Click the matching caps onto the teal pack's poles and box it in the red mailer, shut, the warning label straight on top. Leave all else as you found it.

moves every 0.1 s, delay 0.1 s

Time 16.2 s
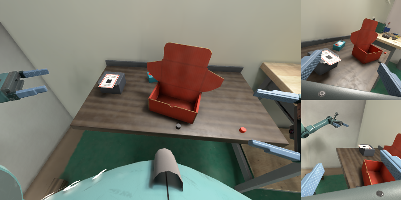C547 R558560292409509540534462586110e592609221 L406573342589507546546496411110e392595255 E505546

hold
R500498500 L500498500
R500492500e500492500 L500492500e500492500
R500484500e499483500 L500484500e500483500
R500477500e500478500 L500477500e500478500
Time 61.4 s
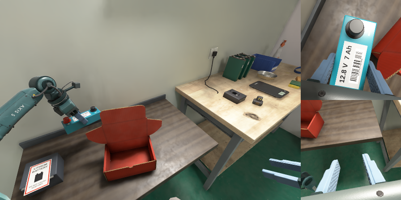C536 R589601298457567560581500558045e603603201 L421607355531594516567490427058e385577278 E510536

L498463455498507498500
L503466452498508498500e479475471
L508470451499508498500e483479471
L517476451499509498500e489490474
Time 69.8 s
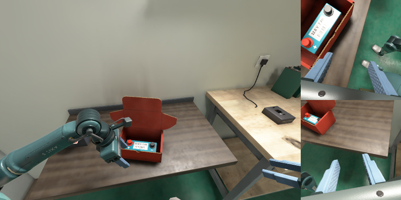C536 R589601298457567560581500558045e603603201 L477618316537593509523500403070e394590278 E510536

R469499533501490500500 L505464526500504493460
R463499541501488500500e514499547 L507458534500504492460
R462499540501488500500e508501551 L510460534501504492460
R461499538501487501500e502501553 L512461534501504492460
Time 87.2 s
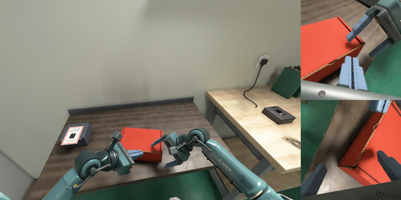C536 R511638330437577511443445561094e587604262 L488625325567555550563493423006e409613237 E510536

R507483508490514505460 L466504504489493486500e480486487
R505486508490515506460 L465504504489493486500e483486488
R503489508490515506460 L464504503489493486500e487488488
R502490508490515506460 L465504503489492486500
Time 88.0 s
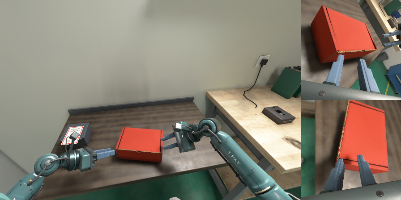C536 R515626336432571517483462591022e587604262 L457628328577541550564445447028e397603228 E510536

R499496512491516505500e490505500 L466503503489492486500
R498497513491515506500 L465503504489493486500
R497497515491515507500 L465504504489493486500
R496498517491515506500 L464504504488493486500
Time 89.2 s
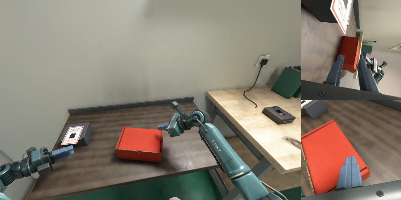C536 R510624357432564534545500589000e574604269 L411633332577518561521402503028e394601232 E510536

L464504505489493487500
L465504504489493487500
L478503502493495492500
L493501501
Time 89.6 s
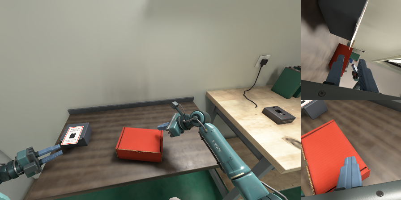C536 R510624357432564534545500589000e574604269 L395635334574513566499402520028e391600238 E510536

L500500501500500500500
L501500500
L501500501e503503501
L504500507
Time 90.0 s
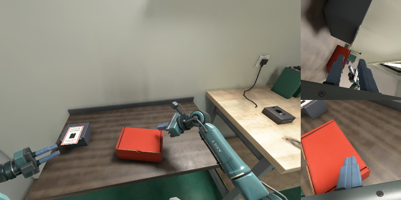C536 R510624357432564534545500589000e574604269 L393635334573513567497403522028e390599239 E510536

L507500514
L507501515
L506501514
L505500513
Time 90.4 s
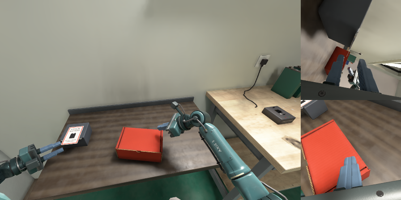C536 R510624357432564534545500589000e574604269 L396635338573513567497403522028e392601242 E510536

L505500511
L503500507
hold
hold
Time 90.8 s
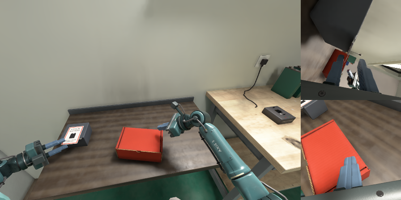C536 R510624357432564534545500589000e574604269 L398635343573513567497403522028e392601246 E510536

L500500499500500500472
hold
L500500500
hold
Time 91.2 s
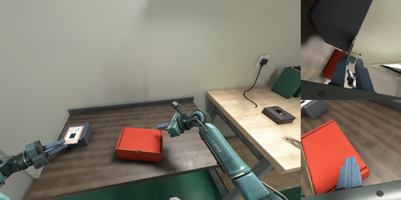C536 R510624357432564534545500589000e574604269 L398635343573513567497403522013e392601246 E510536

hold
hold
hold
hold
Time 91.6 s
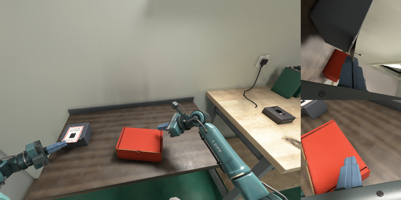C536 R510624357432564534545500589000e574604269 L398635343573513567497403522000e392601246 E510536

L500487500
L501473500
L502467499
L506468499
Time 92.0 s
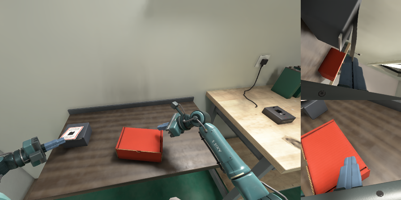C536 R510624357432564534545500589000e574604269 L398628343573513567497403522000e391600243 E510536

L517473499500502500500
L531478499500503500500
L542488498500503500500
L549497497500504500500e510509491
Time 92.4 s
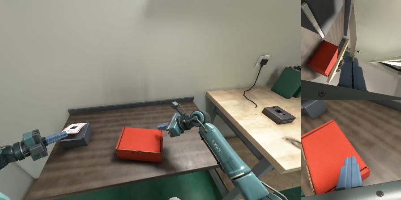C536 R510624357432564534545500589000e574604269 L407617343575513565498403522000e388597237 E510536

L552501497500504499500e512511494
L553501498501504499500
L552502497501504500500
L551502497500504500500
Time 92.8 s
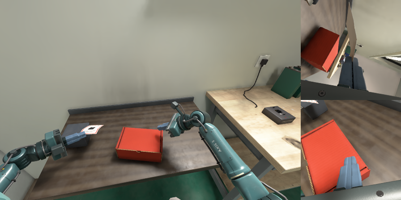C536 R510624357432564534545500589000e574604269 L429617342578512561498402522000e392601234 E510536

L552502497500504500500
L552502497500504500500
L552502497500505500500
L551501497501505500500
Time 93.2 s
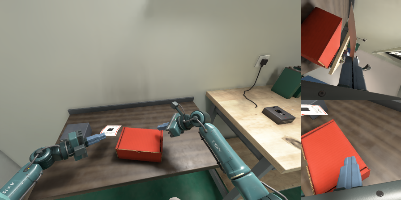C536 R510625357432564534545500589000e574604269 L452618341582512556500402522000e395604236 E510536

L552502497501504500500e512510511
L551502497500504500500e514510513
L551501498500504500500e513509516
L547501498500504500500e513508516
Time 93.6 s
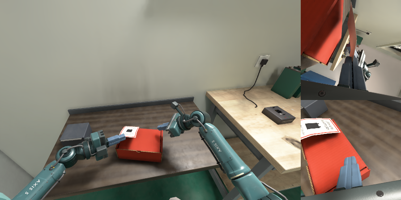C536 R510625357432564534545500589000e574604269 L474618340585512551501402521000e400608241 E510536

L530501498
hold
hold
hold
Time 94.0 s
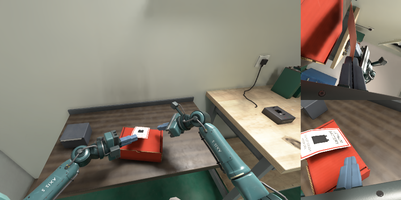C536 R510625357432564534545500589000e574604269 L485619340587512549501402520000e404610245 E510536

hold
hold
L499506499
L499512498
L500514498
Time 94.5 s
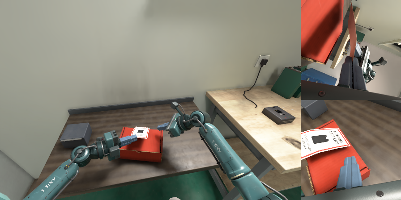C536 R510625357432564534545500589000e574604269 L484619339587512549502402521000e404610245 E510536

R497500500 L500512499
R481503502 L500511498
R463506505e475500508 L499512497
R454508506e468499509 L499512497
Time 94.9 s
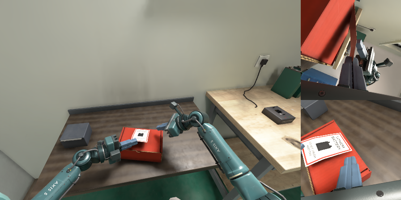C536 R507625357432564534545500589000e572604270 L484625339587512549502402521000e407612243 E510536

R457509505 L499511497
R471511503 L500507498
R486513502
R496515501
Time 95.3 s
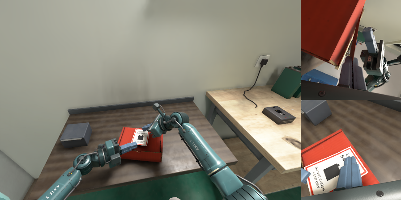C536 R490629359432565534545500590000e560603273 L484629337587512549501402521000e409613241 E510536

R499515500
R500510499
hold
hold
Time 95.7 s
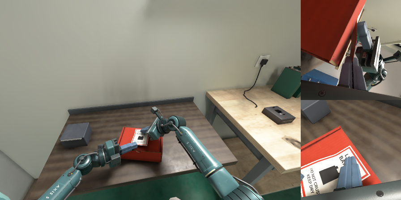C536 R488633359431564535545500590000e559603273 L484629337587512549502402521000e409613242 E510536

hold
L500500500500500500513
hold
hold
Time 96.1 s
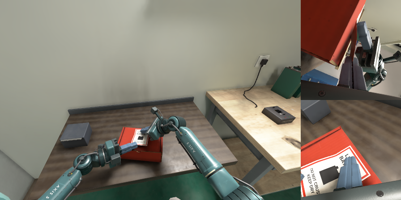C536 R488633359431564535545499589000e559603273 L484629337587512549502402521004e409613242 E510536

hold
hold
hold
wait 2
L499500502
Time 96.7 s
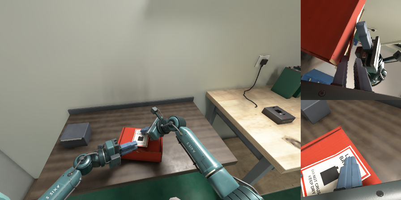C536 R488633359431564535545499589000e559603273 L484629337587512549502402521013e409613242 E510536

hold
hold
hold
hold
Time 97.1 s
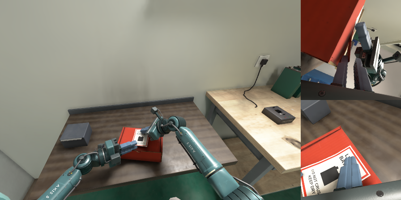C536 R488633359431564535545499589000e559603273 L484629338587512549502402520013e409613242 E510536

L497499493
L494498487
L493497484
L494497485
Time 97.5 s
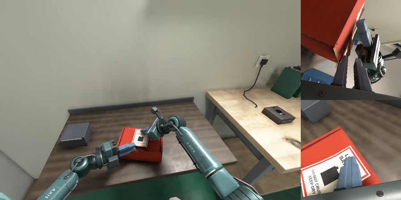C536 R488633359431564535545499589000e559603273 L482628334587512549502402521013e407612239 E510536

L496498491
hold
hold
hold
R501505492 L484489491500500500527
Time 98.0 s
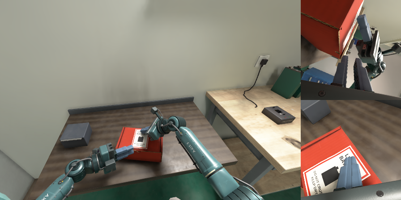C536 R488633359431564535545499589000e559603273 L481628331587512549502402521013e405611235 E510536

R500505484 L467476481
R499505480 L460470477e474476472
R498505480 L464473479e481478474
R499505480 L477483487e489486483
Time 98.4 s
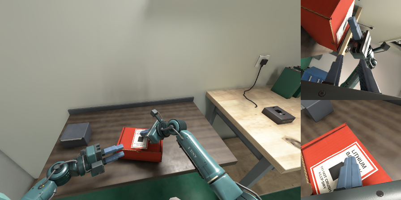C536 R488634355431564535545499589000e561606270 L470620325586512549502402521034e398604228 E510536

R499506479 Le497496495
R499506480
R499505480
R499505480
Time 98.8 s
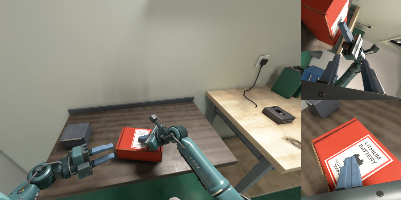C536 R487634346431564535545499589000e563610263 L464615321586512549502402521040e395600223 E510536

R499505481e501507485
R499505487
hold
hold
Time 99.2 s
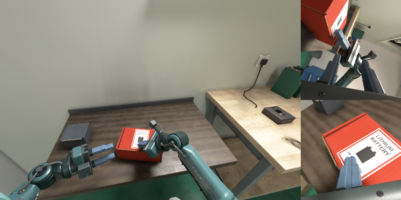C536 R487634339431564535545499589000e564613258 L464615321586512549502402520040e395600223 E510536

hold
R503492499
R507480499499500499540
R519472499500500500540
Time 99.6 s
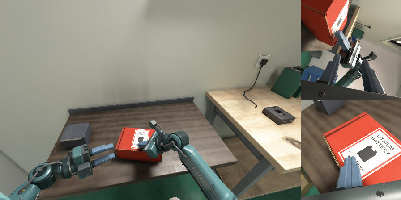C536 R487632339432564534545500589000e564613258 L464616321586512549502402521040e395600223 E510536

R533476497500500500540
R543481495500500500540e528498494
R547484495500500500534e529498491
R549486495e531496490
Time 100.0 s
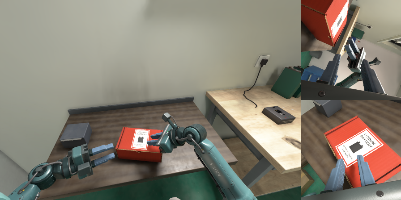C536 R502622337432564535545500589030e573612258 L464615321586512549502402521040e395600223 E510536

R546487495e529494491
R530492497
R510497499
hold
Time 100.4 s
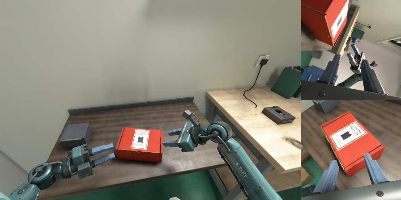C536 R518618336432564535545500589050e584610254 L464615321586512549502402521040e395600223 E510536

hold
hold
hold
hold
